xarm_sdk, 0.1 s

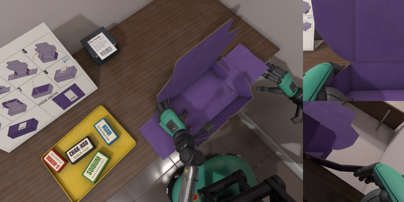R 494 -292 742, 74 42 -53, 47 24 85, 96, tips 16 -12 123, 21 106 124, 4 105 125, -12 107 122, -29 104 102. L 525 104 780, 49 -45 -75, -82 -52 -23, 76, tips 27 -5 126, 21 -97 126, 4 -95 125, -12 -91 122, -27 -91 108. Base. Camera 381 244 1449, 29 -9 -95, -40 -92 -3
right.set_servo_cartesian([494.0, -292.5, 741.6, 121.8, -1.1, 119.1])
right.set_gripper_position(850)
right.move_thumb(15.6, -12.1, 123.0)
right.move_index(21.3, 105.9, 124.1)
right.move_middle(4.0, 105.4, 125.4)
right.move_ring(-12.5, 106.7, 121.7)
right.move_little(-28.5, 104.4, 102.3)
left.set_servo_cartesian([524.9, 104.0, 780.4, -162.6, -38.5, -69.0])
left.set_gripper_position(672)
left.move_thumb(26.9, -5.1, 125.9)
left.move_index(21.0, -97.0, 125.9)
left.move_middle(3.7, -95.1, 125.1)
left.move_ring(-12.3, -91.3, 121.9)
left.move_little(-27.5, -91.5, 108.4)
base.move(0.0, 0.0, 0.0)

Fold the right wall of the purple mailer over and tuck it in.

right.set_servo_cartesian([489.8, -280.8, 773.9, 127.9, -5.6, 117.2])
right.move_thumb(16.0, -12.7, 123.0)
right.move_index(21.2, 106.5, 123.9)
right.move_middle(4.0, 107.8, 124.8)
right.move_ring(-12.7, 107.6, 120.8)
right.move_little(-28.3, 103.8, 102.6)
left.set_servo_cartesian([525.2, 103.0, 767.0, -161.7, -37.4, -68.7])
left.set_gripper_position(747)
left.move_thumb(15.4, 3.3, 124.9)
left.move_index(21.1, -95.5, 126.0)
left.move_middle(3.7, -95.3, 125.1)
left.move_ring(-12.3, -91.1, 121.9)
left.move_little(-27.9, -92.8, 107.6)
